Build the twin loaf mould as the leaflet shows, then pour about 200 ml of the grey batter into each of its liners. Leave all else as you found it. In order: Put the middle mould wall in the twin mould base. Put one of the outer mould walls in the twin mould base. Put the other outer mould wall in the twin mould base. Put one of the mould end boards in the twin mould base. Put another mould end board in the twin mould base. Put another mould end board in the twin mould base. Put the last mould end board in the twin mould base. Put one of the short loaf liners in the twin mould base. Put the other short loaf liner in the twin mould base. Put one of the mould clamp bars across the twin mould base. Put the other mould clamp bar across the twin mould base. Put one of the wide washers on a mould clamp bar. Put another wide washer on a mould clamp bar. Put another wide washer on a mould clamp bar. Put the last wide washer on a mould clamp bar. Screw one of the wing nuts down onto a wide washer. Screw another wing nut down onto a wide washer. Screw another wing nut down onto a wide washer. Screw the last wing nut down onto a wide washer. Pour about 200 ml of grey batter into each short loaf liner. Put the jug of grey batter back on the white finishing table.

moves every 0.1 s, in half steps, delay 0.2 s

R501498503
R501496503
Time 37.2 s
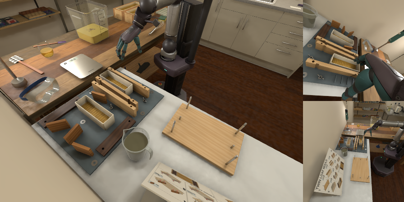C549 R480609425500600500420500440096t515488623i521606624m504606625r487607622l472604602e542564522

R501488503e500488500
R501474503e500474500
R498458504e500458500
R498446504e500448500
R498434504e500444500
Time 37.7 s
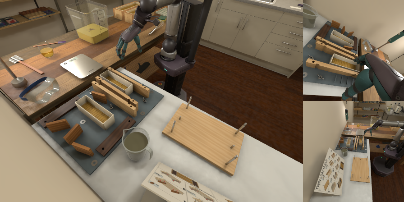C549 R480607425500600500420500440096t515488623i521606624m504606625r487607622l472604602e542562522

R501432503e500442500
R501430503e500442500
R501434503e500442500
R501440503e500442500
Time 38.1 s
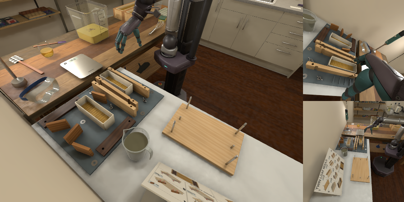C549 R480597425500600500420500440096t515488623i521606624m504606625r487607622l472604602e542552522

R501442503e500442500
R500442504e500442500
R498440504e500442500
R498440504e500442500
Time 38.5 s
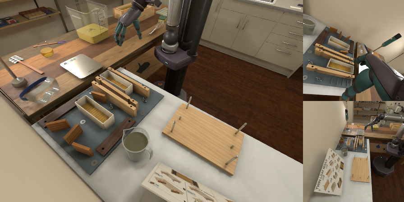C549 R480588425500600500420500440096t515488623i521606624m504606625r487607622l472604602e542545522

R501440503e500442500
R501442503e500442500
R501440503e500442500
R500442504e500442500
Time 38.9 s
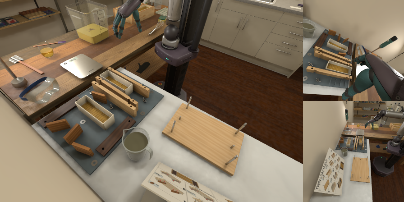C549 R480578425500600500420500440096t515488623i521606624m504606625r487607622l472604602e542534522

R500442504e500442500
R500444504e500442500
R501446503e500442500
R501454503e500442500
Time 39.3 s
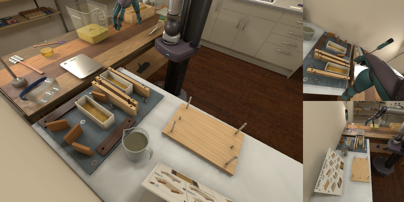C549 R480569425500600500420500440096t515488623i521606624m504606625r487607622l472604602e542525522

R501466503e500456500
hold
hold
hold
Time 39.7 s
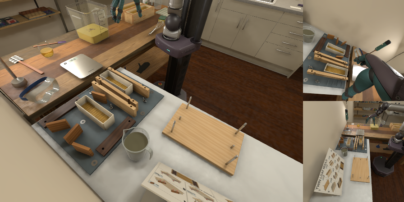C549 R480563425500600500420500440096t515488623i521606624m504606625r487607622l472604602e542517522

hold
R498496504
R495494502500502500500
R484492496502506496500
R470486488500510494500
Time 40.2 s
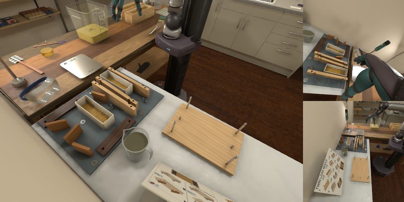C549 R480562425500600500420500440096t515488623i521606624m504606625r487607622l472604602e542517522

R455482479502516490500
R443480476504522486500
R434480472504526484500
R427482472505528483500
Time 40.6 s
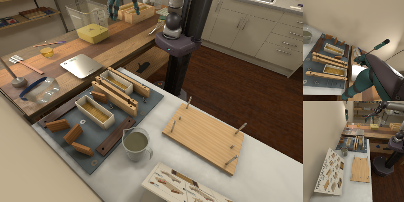C549 R476560422504600501417504444096t515488623i521606624m504606625r487607622l472604602e538518515

R426486474505528483500
R431492478505528483500
R440496483504526484500
R451500488505522487500
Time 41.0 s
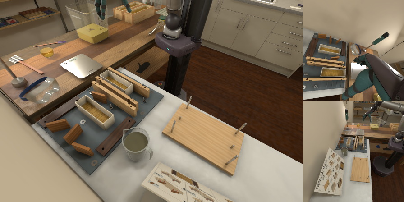C549 R465558417513599503410513458096t515488623i521606624m504606625r487607622l472604602e528524502

R462502493504518491500
R474502496502512494500
hold
hold
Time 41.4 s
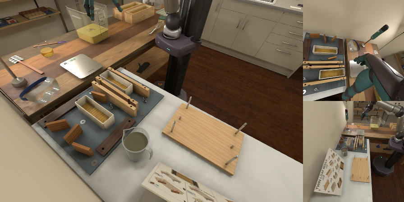C549 R457558415520598503407521469096t515488623i521606624m504606625r487607622l472604602e521529493

hold
hold
hold
hold
R500498504
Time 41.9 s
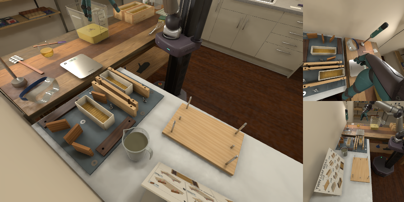C549 R456558415521598503407521471096t515488623i521606624m504606625r487607622l472604602e520530492

R501496507
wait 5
Ri501500500r500495501
Rm501500500r500472499l501485506
Ri502500500m502500500r501440477l505454502
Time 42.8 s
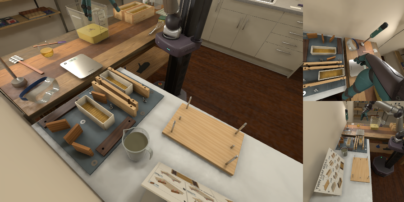C549 R456558415521598503407521471096t515488623i521606624m504606625r487607622l472604602e520530492

Rr502443452l507437477
Rr505469448l506455454
Rr502494470l504484459
Rr500500490l500500480
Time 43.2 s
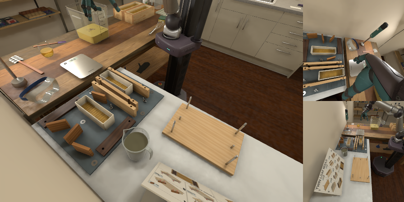C549 R456558415521598503407521471096t515488623i523605624m506606625r490542586l477544592e520530492

Rr500500498l500501494
Rr500500498l501500497 B500502501
B498510507
B494523517
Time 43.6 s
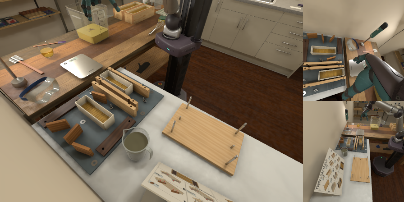C549 R456558415521598503407521471096t515488623i523606624m506606625r490540567l478539561e520530492

R507498499500500500500 B491536526
B488547534
B486555539
B485560543
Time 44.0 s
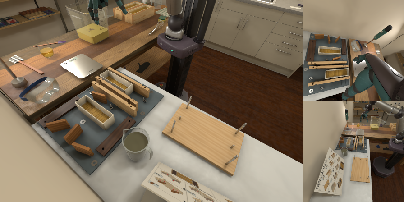C549 R468558406521598504408522467096t515488623i523606624m506606625r490540566l479539560e529530485

B484561544
B485558543
B486553539
B489545533
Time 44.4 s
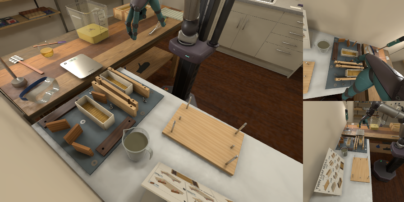C549 R507558379521598507413522455096t515488623i523606624m506606625r490540566l479539559e556530466

B491535525
B495522516
hold
hold
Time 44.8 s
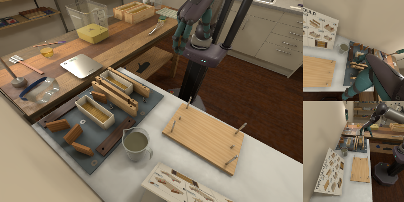C549 R542558361520598509418521446096t515488623i523606624m506606625r490540566l479539559e582530453

hold
hold
hold
hold
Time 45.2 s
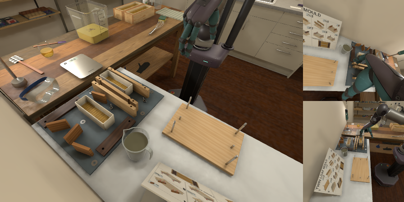C549 R542558361520598509419522446096t515488623i523606624m506606625r490540566l479539559e582530453

hold
hold
R475516509499498502500t500505501i500493501m500494500
R450536516497494503500t500512501i500485501m500488500
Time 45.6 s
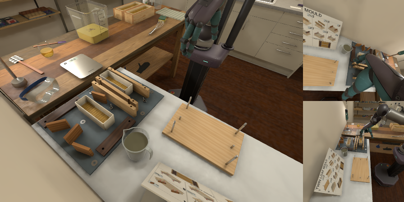C549 R543558361520598509419521446096t515488623i523606624m506606625r490540566l479539559e583530453

R419558523496490505500t500513501i500486501m500488500
R400572527495488507500t500513500i501489500m500488500
R387580531495486507500t500512500i501489500m500488500
R383582531494486508500t500513500i500489500m500488500
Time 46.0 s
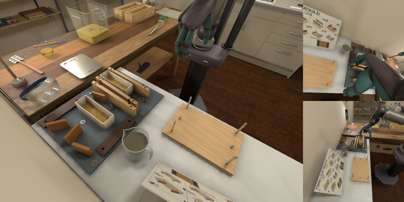C549 R535564362518598509420520443077t515500624i523591626m506594625r490540566l479539559e580528456

R380584532494486508500t500513500i500489500m500488500
R380586532494486508500t500511500i500488500m500488500
R380586532494486508500t500509500i500489500m500488500
R380586532494486508500t500509500i500494500m501495500
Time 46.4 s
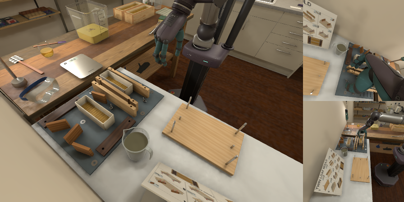C549 R517577366513599507424515437046t515516624i524577626m506579625r490540566l479539559e574529458

R380586532494486508500t500503500i500497500m501495500
R380586532494486508500t500503500m500497500
R380586532492486508500t500503499i500497499m500497499
R383584531492486508500t501511497i499494498m500495498r500500498l500501498
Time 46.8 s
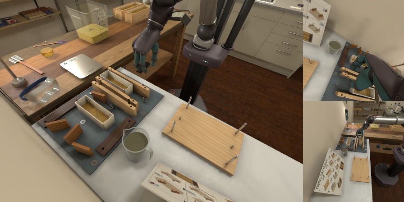C549 R498591371509599506429510431029t515524624i524568626m507569625r490540566l479539559e565532459

R380584532494486508500t500501500i499500500m500499500r499500500l500500501
R383586531494486508500i500502501m500501501r500500501l500500501
R386592530494488508500r500500501
R395598528495488507500
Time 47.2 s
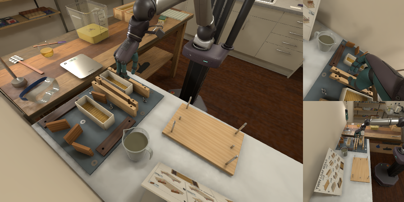C549 R481602375505600503434506426019t516531623i523564624m507565624r490540565l479539559e556537459

R416606524495490507500
R438610518
R462602512497496503500
R482588508
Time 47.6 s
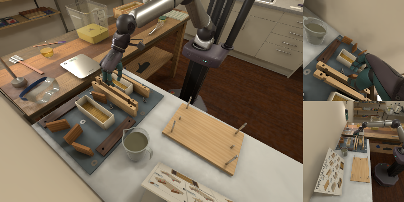C549 R463620379501600501439502421025t515527624i524567626m506567625r490540566l479539560e541549460

R493558506
R499532502
hold
hold
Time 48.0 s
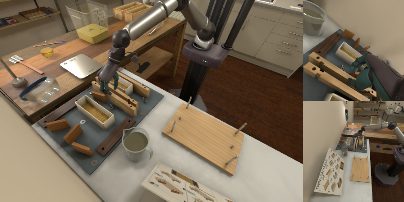C549 R459633380500600500440500420025t515527624i524567626m506567625r490540566l479539560e537554459

hold
hold
hold
hold
R502498501
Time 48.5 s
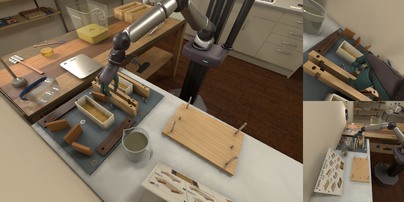C549 R459634380500600500440500420025t515527624i524567626m506567625r490540566l479539560e537554459

R503498499
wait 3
R503506503
R503514503
R503522503
R501524503
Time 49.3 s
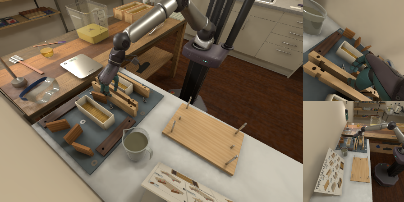C549 R459634380500600500440500420025t515527624i524567626m506567625r490540566l479539560e536554459

R501526503
R501524503
hold
R502510501
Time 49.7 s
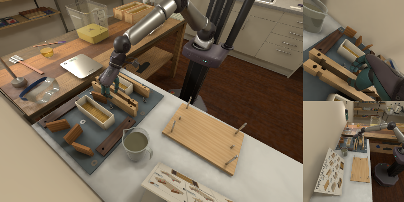C549 R459638380500600500440500420025t515527624i524567626m506567625r490540566l479539560e536556459

hold
Rt500499500
hold
hold
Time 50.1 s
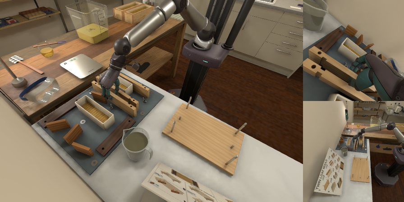C549 R460640380500600500440500420025t515527624i524567626m506567625r490540566l479539560e535556458

hold
R501498503t500504501i500494500m500495500
Rt500504500
Rt500505500i500494500m500495500
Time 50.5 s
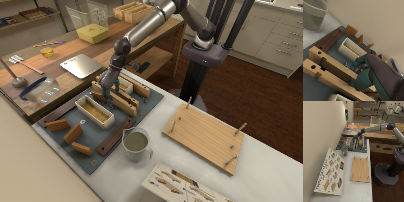C549 R460640380500600500440500420025t515527624i524567626m506567625r490540566l479539560e535556458

Rt500506500i500494500m500495500
Rt500500499i500498500m500495500
Rt500500499i500499499m500497499
Rt501508498i499495498l500500499
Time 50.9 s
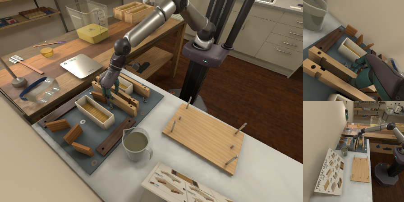C549 R460640380500600500440500420015t515530625i524560626m507561626r490540566l479539560e535556459

Rt501516496i499492498m499496498r500500497l500500497
Rt502521494i498490497m499493497l501500497
Rr500500497
Rt502518494m500492496r500500497l501501497
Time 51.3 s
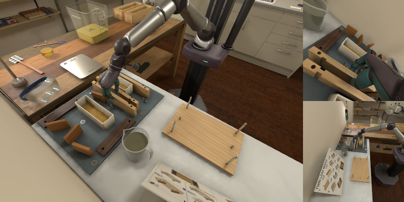C549 R460640380500600500440500420013t515531624i524559626m506560625r490540564l479539557e535556459

R501498503
R503498503r500500497l500500498
Rr500500497l500500498
R502496501
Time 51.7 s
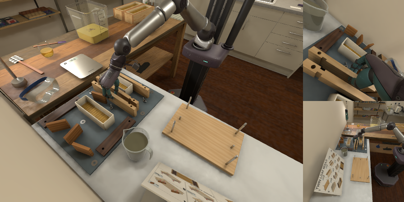C549 R460640380500600500440500420013t515532624i523559626m507560625r490540561l479540555e535556459

R499492497r500501497l500501498
R496490494
R493490491
R492494488r499501499l500501499
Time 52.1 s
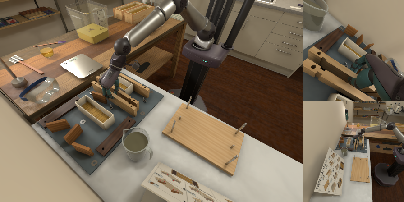C549 R460640380500600500440500420013t515532624i523559626m507560625r490541558l479541552e535556459

R494500489
R495502491
Rr500502499
R500500500
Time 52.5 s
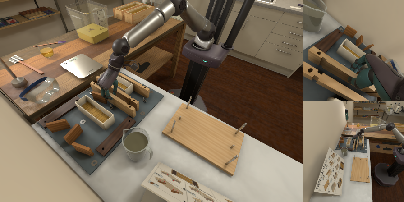C549 R458640378500600500440500420013t515532624i523559626m507560625r490542556l478542551e535558457

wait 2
R501498503t501511497i499494498m499495498
Rt500502500i500499500m500499500
Rt500498500i500502500m500502500
Rt500497500i500504500m500504500
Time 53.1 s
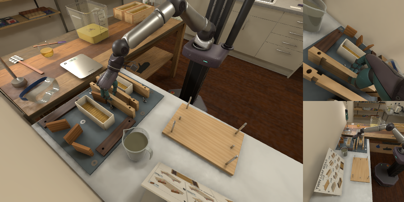C549 R458640377500600500440500420013t515531624i524560626m506560625r490543556l478542551e534559457

Rt500495499i500508499m500506499r500499501l500499501
Rm500505500r500499502l500500503
R502500501t500498500i500503500r500498506l500499503
Rt500501500r500499504l501498506
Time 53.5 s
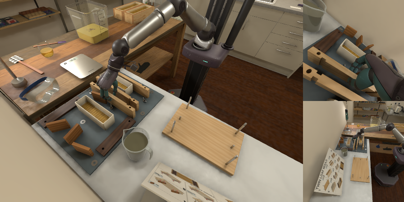C549 R458640378500600500440500420023t515527624i524566625m506565625r490543556l478541552e534559457

Rr500497504
Rr500498504l500500503
Rl500500502
hold
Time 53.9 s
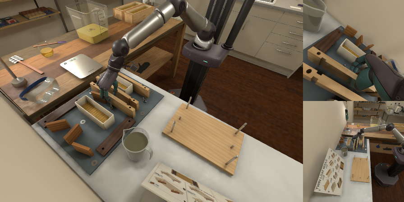C549 R458640377500600500440500420025t515527624i524567626m506567625r490539563l478539558e534559457

Rr500501501
Rr500501501
Rr500501501
R501490503t500493500i500507500m500507500
R502470505
R509458521
R520464552
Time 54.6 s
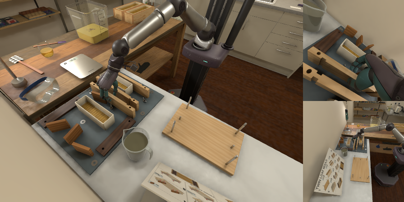C549 R458640377500600500440500420028t515525624i524568626m506568625r490540566l478539559e534559457

R533480583
R539492605
R543496615500498500500
R543498620
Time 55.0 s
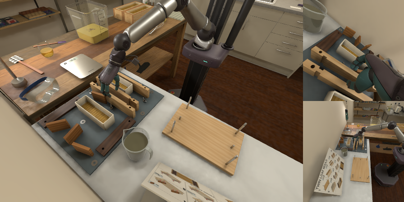C549 R461635385500600500440500420038t515520624i524574626m506574625r490540566l478539559e538549465

R546498619
R545500616
R539506599
R527524570
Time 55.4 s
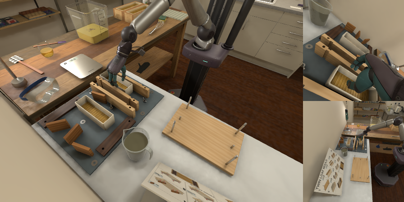C549 R467635403500600500441500420039t515520624i524574626m506574625r490540566l478539559e542540479

R516540539
R508552516
R505550509
R507534509
